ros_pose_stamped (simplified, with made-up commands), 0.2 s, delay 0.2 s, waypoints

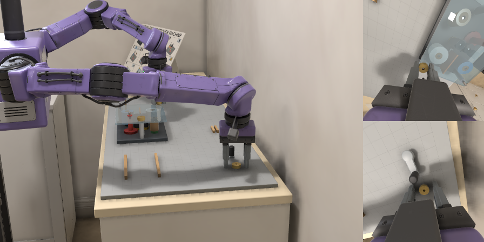R 643 -396 28, 3 11 -99, 97 -26 0, 46. L 501 40 99, 0 0 -100, -99 -15 0, 25. Base. Camera 230 -1585 574, 20 93 -32, 98 -22 -2
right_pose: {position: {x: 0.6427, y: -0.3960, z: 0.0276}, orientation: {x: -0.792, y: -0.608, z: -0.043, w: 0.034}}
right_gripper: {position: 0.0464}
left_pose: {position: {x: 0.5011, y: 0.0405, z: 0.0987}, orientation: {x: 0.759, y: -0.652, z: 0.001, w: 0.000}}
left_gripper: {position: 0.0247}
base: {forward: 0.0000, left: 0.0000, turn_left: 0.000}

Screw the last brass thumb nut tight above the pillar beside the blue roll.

right_pose: {position: {x: 0.6433, y: -0.3955, z: 0.0286}, orientation: {x: -0.792, y: -0.608, z: -0.042, w: 0.030}}
left_pose: {position: {x: 0.5011, y: 0.0405, z: 0.0987}, orientation: {x: 0.324, y: -0.946, z: 0.001, w: 0.002}}
left_gripper: {position: 0.0138}
base: {forward: 0.0000, left: 0.0000, turn_left: 0.001}
